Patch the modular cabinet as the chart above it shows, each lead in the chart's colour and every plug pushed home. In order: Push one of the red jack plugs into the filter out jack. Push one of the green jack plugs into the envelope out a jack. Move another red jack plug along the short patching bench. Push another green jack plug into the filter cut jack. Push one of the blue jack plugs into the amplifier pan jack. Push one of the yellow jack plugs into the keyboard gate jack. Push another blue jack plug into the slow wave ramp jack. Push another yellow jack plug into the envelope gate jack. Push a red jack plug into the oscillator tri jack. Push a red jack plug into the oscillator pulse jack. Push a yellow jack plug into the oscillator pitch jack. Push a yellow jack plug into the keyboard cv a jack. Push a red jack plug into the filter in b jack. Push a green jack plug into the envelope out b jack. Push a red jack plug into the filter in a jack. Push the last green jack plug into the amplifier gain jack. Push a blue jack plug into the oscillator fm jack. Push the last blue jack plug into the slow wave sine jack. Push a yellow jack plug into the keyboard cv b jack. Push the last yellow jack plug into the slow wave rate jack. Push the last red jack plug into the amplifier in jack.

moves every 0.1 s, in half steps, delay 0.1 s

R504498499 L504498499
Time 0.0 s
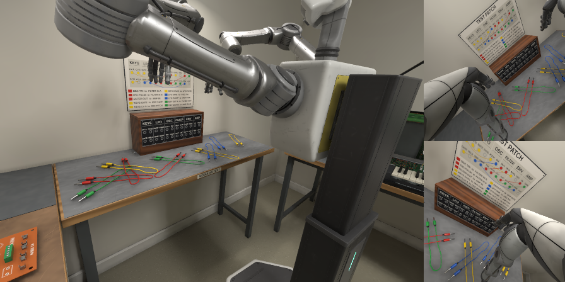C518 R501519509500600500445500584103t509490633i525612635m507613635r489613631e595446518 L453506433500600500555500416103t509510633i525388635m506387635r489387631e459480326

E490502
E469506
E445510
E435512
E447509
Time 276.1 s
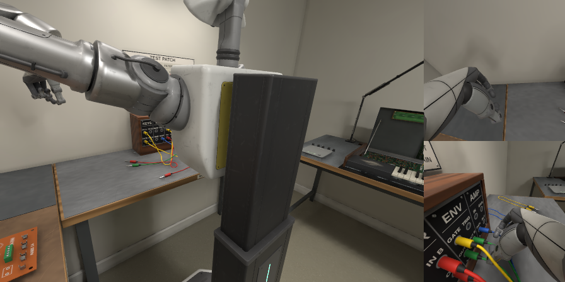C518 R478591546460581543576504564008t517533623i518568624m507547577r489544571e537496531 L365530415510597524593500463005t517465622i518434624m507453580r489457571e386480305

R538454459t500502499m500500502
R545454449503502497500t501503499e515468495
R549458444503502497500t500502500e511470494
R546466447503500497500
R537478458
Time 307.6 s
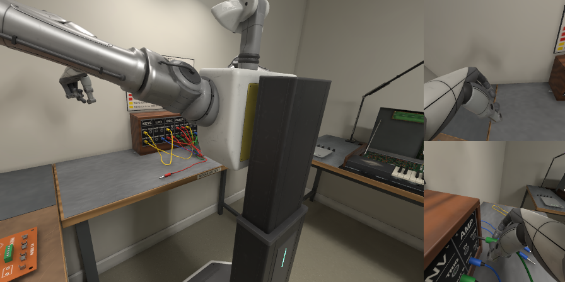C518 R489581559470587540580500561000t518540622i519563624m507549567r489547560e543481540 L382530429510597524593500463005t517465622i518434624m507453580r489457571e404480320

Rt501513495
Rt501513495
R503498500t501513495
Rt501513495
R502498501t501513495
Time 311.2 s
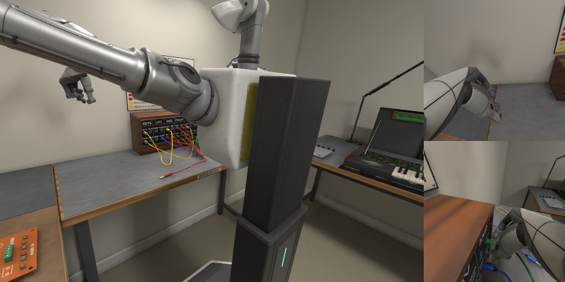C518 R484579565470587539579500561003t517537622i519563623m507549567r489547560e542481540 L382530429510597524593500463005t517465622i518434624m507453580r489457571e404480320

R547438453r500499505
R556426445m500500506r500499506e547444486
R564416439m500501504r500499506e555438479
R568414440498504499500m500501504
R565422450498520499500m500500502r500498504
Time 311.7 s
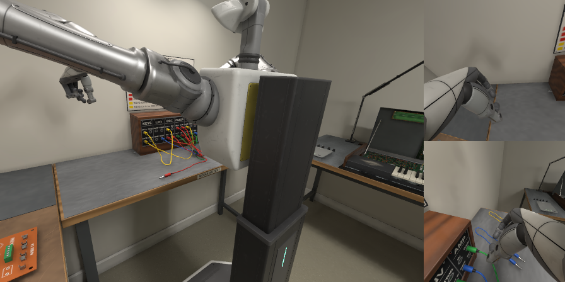C518 R496562553470587539579500561005t517536622i518566623m507548574r489545567e554468536 L382530429510597524593500463005t517465622i518434624m507453580r489457571e404480320

R557434462500540500500m500500502
R545452479500554500500m500500502
R538470493500560500500
R530490508500564497500m500500502e476508503
R525506517500566497500e469518508
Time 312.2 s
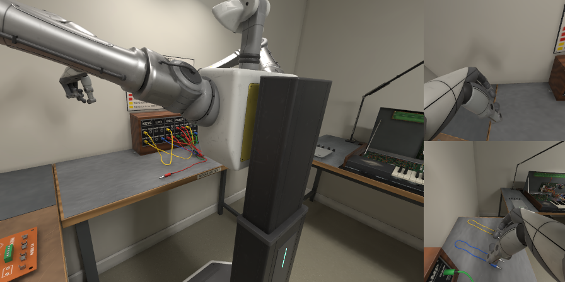C518 R510547544484587547595501531005t517536622i518566623m507548578r489543571e561462533 L382530429510597524593500463005t517465622i518434624m507453580r489457571e404479320

R516520522500564500500m500499501e467528513
R510526522502564501500m500499501
R506528521501564498500m500499501
R503528521500562500500
R500530518502562501500
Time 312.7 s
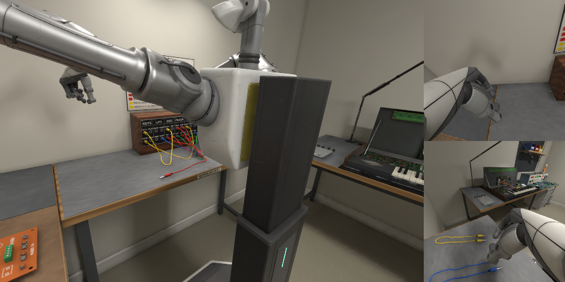C518 R515552549514586548596499473004t517536622i518566623m507547579r489543571e553469536 L382530429509597524593500463005t517465622i518434624m507453580r489457571e404480320

R501530517502562501500
R500528516502562501500
R500528516500562500500
R500528516500560500500e488540511
R501530514502562501500
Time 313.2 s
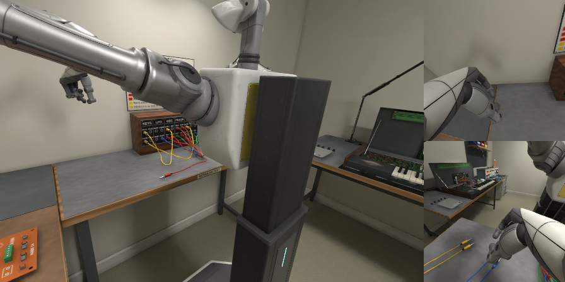C518 R515559553538586533566500425004t517536622i518566623m507547580r489543571e549481541 L382530429509597524593500463005t517465622i518434624m507453580r489457571e404480320

R501528514503562500500
R504528514500562500500
R501530514500562500500
R502530513502562501500
R502530513502562501500
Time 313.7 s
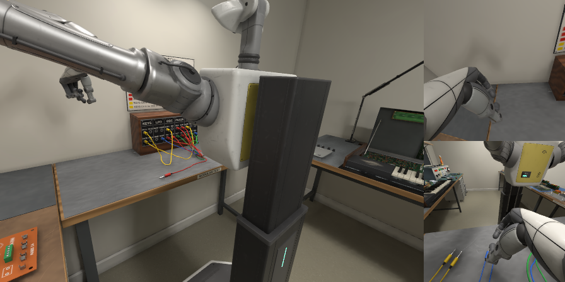C518 R515567556551586507515499401004t517536622i518566623m507547580r489543571e550492544 L382530429509597524593500463005t517465622i518434624m507453580r489457571e404480320

R504530511500562500500
R504532511500562500500
R503534508502562501500
R503534508502562501500
R506534508502562501500e547520504
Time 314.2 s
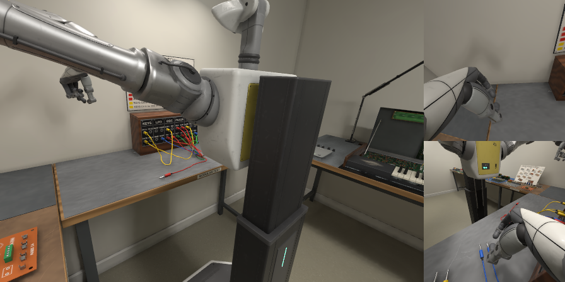C518 R514575558548585479460500408004t517536622i518566623m507547580r489543571e559502546 L382530429510597524593500463005t517465622i518434624m507453580r489457571e404480320

R505536507499562502500
R506540505499562502500
R506544505502564501500
R506544502502562501500
R506546500502554501500
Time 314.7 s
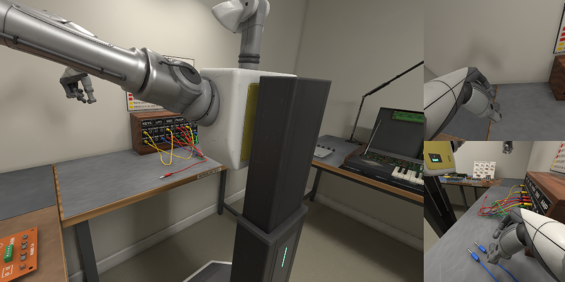C518 R514586560530585456417500444004t517536622i518566623m507547580r489543571e574507546 L382530430510597524593500463005t517465622i518434624m507453580r489457571e404480320

R504546498500542503500
R503544497502528501500
R501538496502514501500
R501526496
R501514496
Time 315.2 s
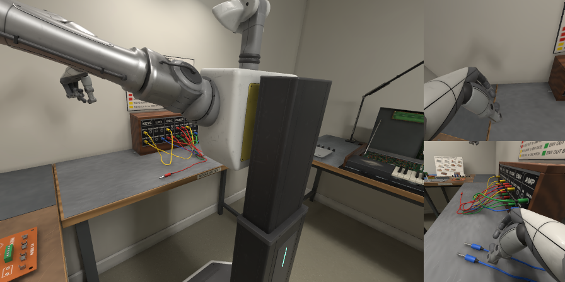C518 R514597560514585448403500474004t517536622i518566623m507547580r489543571e583512545 L382530430509597524593500463005t517465622i518434624m507453580r489457571e404480320

R501504498
hold
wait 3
R500498497
R500498494
hold
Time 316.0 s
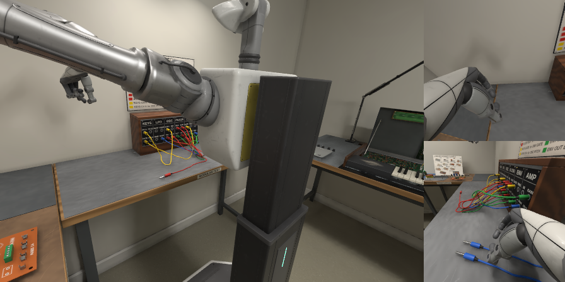C518 R514600560514585449403500475004t517536622i518566623m507547580r489543571e583513545 L382530430509597524593500463005t517465622i518434624m507453580r489457571e404480320

hold
R501500496
R503504484501500496500
R507508471502500491500
R510518455506500481500
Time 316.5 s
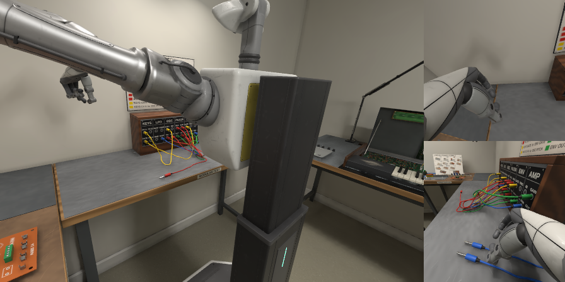C518 R514600558515585449403502474004t517536622i518566623m507547580r489543571e584513545 L382530430509597524593500463005t517465622i518434624m507453580r489457571e404480320

R511530448507500474500
R508542454505498476500
R505544467503498484500
R505538483502500491500
R505526491
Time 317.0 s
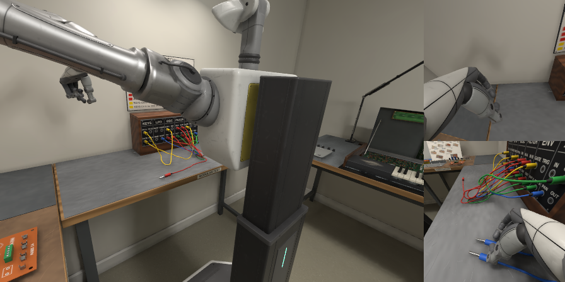C518 R517610548531583453406520474004t517536622i518566623m507547580r489543571e581510545 L382530429509597524593500463005t517465622i518434624m507453580r489457571e404480320

R503512497
hold
R497500497
R494500498
R493498496499502507500
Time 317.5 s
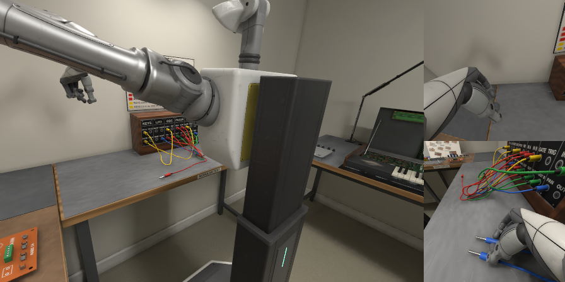C518 R517613547531583453406521475004t517536622i519565623m507547580r489543571e580512546 L382530429509597524593500463005t517465622i518434624m507453580r489457571e404480320

R493498496498506511500i500501501
R493500496497508516500e514512499
R491502495495510517500
R491504495496510520500
R491506495496510523500
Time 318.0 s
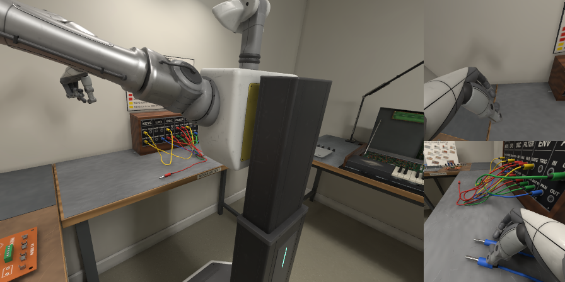C518 R514612546518584449402509480006t517534622i519566624m507547580r489543571e584514545 L382530429509597524593500463005t517465622i518434624m507453580r489457571e404480320

R494506495497508516500t500501501
R497506495499508507500
hold
R500502497499502502500
R500502497t500501500
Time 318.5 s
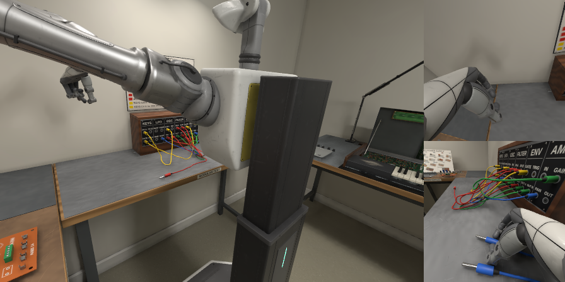C518 R512613546508585448401500486005t517535622i519566624m507547580r489543571e589517544 L382530430509597524593500463005t517465622i518434624m507453580r489457571e404480320

hold
Rt500503500i500498500
R500500497t501505500i500495500
R500498497
R500496497t500501500i500497500
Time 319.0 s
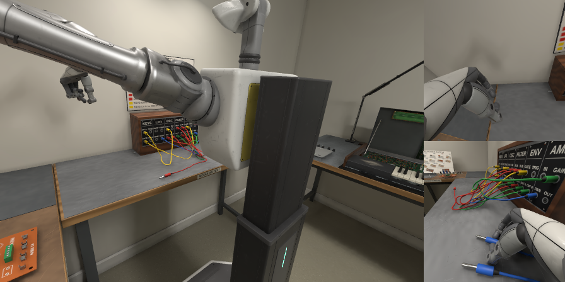C518 R511613546507585447401500486002t517537623i519564624m507547580r489543571e588518544 L382530430509597524593500463005t517465622i518434624m507453580r489457571e404480320

Rt501510496i502490495m500500499r500500499
R501494498t502520491i504481488m500500497r500500497
R501486498t502518492i504483489m500500496
R501472498t501513496i502488494r500500497
R501458496t501513496m500500497r500500497
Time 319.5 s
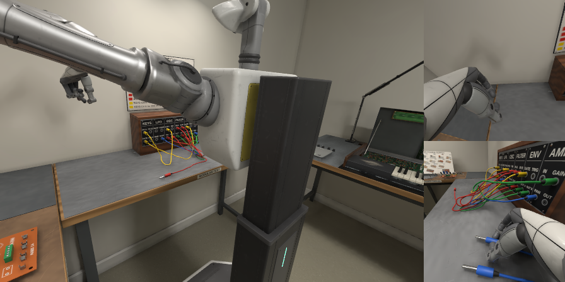C518 R511611546508584447401500486000t518539621i519562623m507547576r489543568e589517544 L382530430509597524593500463005t517465622i518434624m507453580r489457571e404480320

R498440493t501513496m500500497r500500497
R496422489500498500500t501513495m500500497r500501497
R492402482500494500500t501514495i503486493m500500497r500501497
R487394473500486500500t501517493i503483491m500500497r500501497
R483410471500470500500t502520492i504481489m500500497r500501497
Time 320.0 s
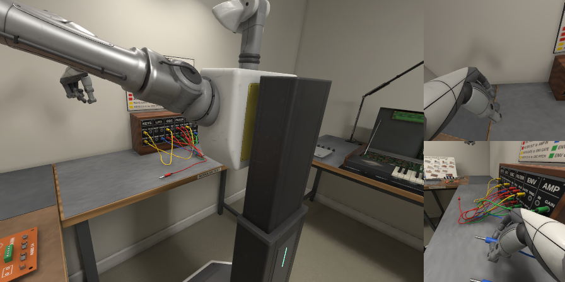C518 R510592543509585448401500483000t518539622i520562624m507547572r489544564e593506542 L382530430509597524593500463005t517465622i518434624m507453580r489457571e404480320

R483432474498454499500t502522490i502479487m500501497
R481448476498444499500t503525488i501477485r500501498
R481456476498442499500t503527486i505475483m500501498r500502499e417486515
R483460474500442500500t503527486m500501499e419482511
R484462473500440500500t503527487
